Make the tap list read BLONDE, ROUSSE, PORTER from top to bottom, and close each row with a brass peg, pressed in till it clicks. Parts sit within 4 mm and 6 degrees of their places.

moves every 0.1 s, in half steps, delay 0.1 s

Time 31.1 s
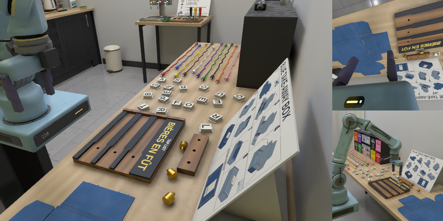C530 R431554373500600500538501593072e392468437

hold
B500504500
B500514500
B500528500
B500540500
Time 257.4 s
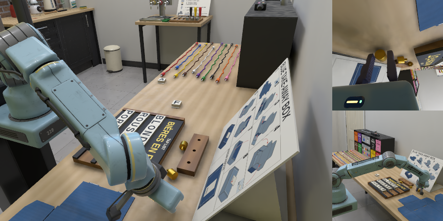C530 R492614349530590533426500567030e422530379

hold
R500500500499500501470
hold
hold
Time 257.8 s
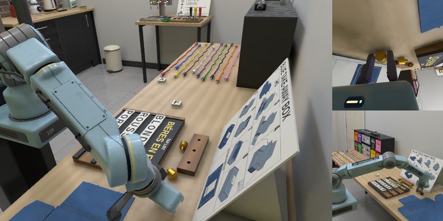C530 R492614349529590533426500567023e422531379

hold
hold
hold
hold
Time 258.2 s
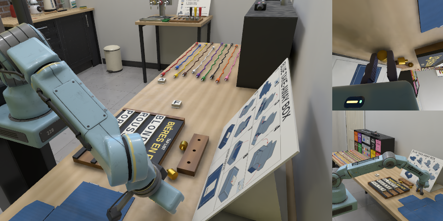C530 R492614349529590533426500567022e422531379

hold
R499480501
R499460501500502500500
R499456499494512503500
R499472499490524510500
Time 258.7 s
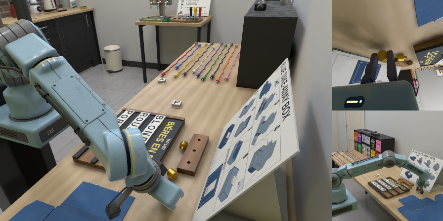C530 R492609349530590532427500568023e421525381

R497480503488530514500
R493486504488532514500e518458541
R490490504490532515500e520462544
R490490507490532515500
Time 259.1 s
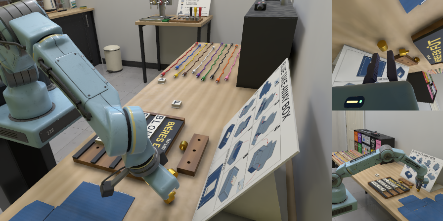C530 R491605350526595517444500583007e425516390

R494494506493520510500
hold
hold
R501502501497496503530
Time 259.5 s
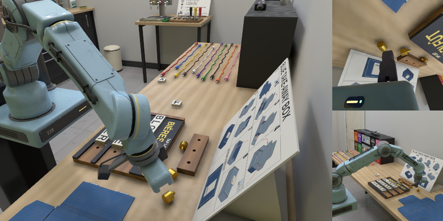C530 R490604350522597511455500589000e426514393

R504504501493494504500
R508508503489490508500
R508510503484484512500
R508510503481484512500
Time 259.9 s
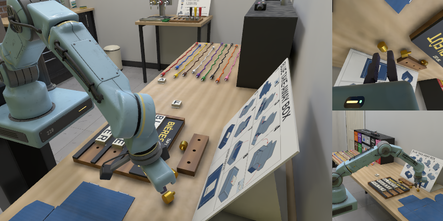C530 R491604351518598507451503587025e429514395

R508510503483484511500
R506508503486486508500
R506506503489490505500
R503502500493496504500
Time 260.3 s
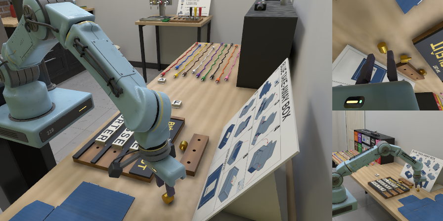C530 R493607351510599495439509579030e434515401

R503500500497498503500
hold
hold
hold
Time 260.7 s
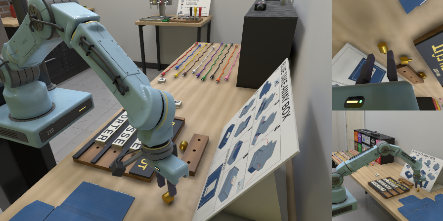C530 R493607351508599493438510578030e435515401

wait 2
R500518500500496500500
R500536497500492500500
R500538497
R500530500
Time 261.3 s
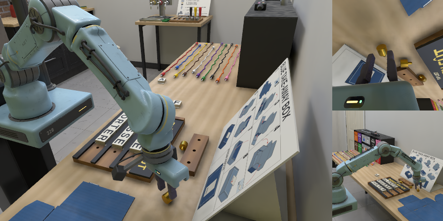C530 R493611351508599494436510576030e436518400

R501518501
R500510500
hold
hold
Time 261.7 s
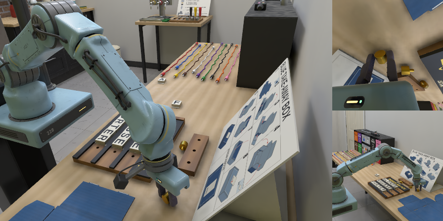C530 R493615351508599494435510576030e436520399

R500500500500500500470
hold
hold
hold
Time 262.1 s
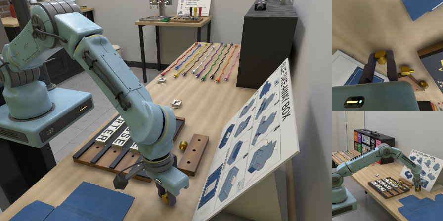C530 R493615351508599494435510576023e436520399

hold
hold
hold
hold
R500482500
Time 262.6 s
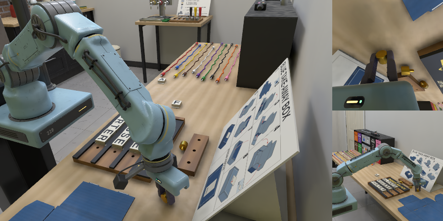C530 R493615351508599494435510576022e436520399

R501464501
R507464510500510500500
R511476520500522500500
R515490527500530500500
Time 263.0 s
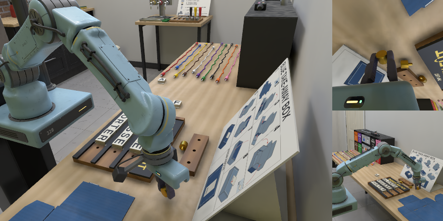C530 R494610352508599493438510578022e436517401

R515498527500532500500
R514510523500532500500
R510520519500530500500
R505526511500524500500
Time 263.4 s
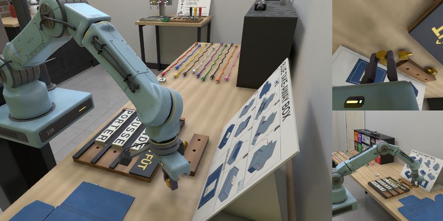C530 R497609357506599492458510590022e440516407

R503526503500516500500
R501518501
R500510500
hold
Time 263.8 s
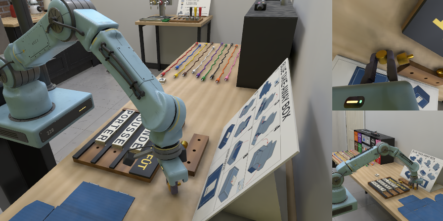C530 R498615359505599491469510595022e442519408

R500502500500500500510
R500500500500500500508
hold
hold
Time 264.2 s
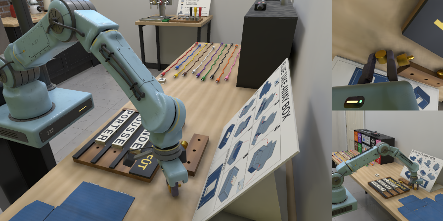C530 R498615359505599491469510595030e442520408

hold
hold
hold
hold
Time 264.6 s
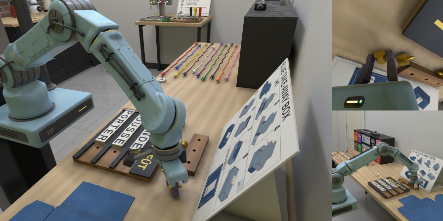C530 R498615359505599491469510595030e442520408

hold
R500480503
R499462504500500497500
R497464503504500487500
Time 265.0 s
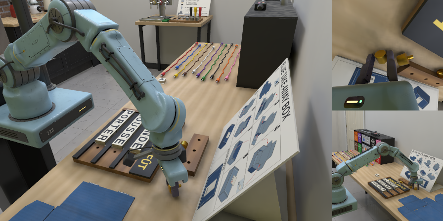C530 R498614359505599491469510595030e442519408

R497482500513498476500
R497490500516498471500
R497492500518498469500
R499492501518498466500
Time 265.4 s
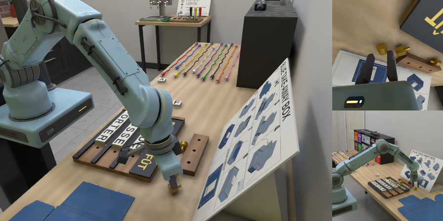C530 R497608359520598498470508595030e434512403

R497494497518498466500
R497492497518498469500
R497492500518498469500
R497492500513498473500
